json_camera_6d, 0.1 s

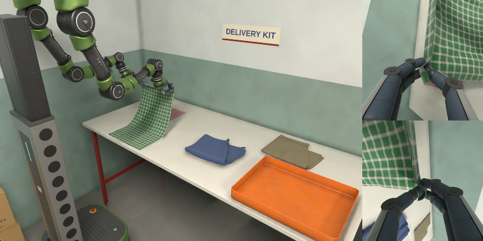R -70 -196 1830, 52 32 79, 41 -91 10, 0, tips 0 -3 144, 12 5 146, -12 3 147. L -282 -274 2002, 85 41 33, -40 91 -10, 0, tips 0 3 145, 12 -4 147, -12 -3 147. Base. Camera 1704, -2 -90 -43
{"right": {"position": [-0.070, -0.196, 1.830], "rotation": [-0.752, -0.269, 0.602, 0.405, -0.909, 0.100], "gripper": 0.000, "thumb": [0.000, -0.003, 0.144], "index": [0.012, 0.005, 0.146], "middle": [-0.012, 0.003, 0.147]}, "left": {"position": [-0.282, -0.274, 2.002], "rotation": [0.344, 0.047, -0.938, -0.404, 0.909, -0.102], "gripper": 0.000, "thumb": [0.000, 0.003, 0.145], "index": [0.012, -0.004, 0.147], "middle": [-0.012, -0.003, 0.147]}, "base": [0.000, 0.000, 0.000]}

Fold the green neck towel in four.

{"right": {"position": [-0.070, -0.196, 1.830], "rotation": [-0.752, -0.269, 0.602, 0.405, -0.909, 0.100], "gripper": 0.000, "thumb": [0.000, 0.022, 0.128], "index": [0.012, -0.016, 0.135], "middle": [-0.012, -0.020, 0.135]}, "left": {"position": [-0.283, -0.274, 2.003], "rotation": [0.345, 0.048, -0.938, -0.404, 0.909, -0.102], "gripper": 0.000, "thumb": [0.000, -0.023, 0.128], "index": [0.012, 0.019, 0.134], "middle": [-0.012, 0.019, 0.134]}, "base": [0.000, 0.000, 0.000]}
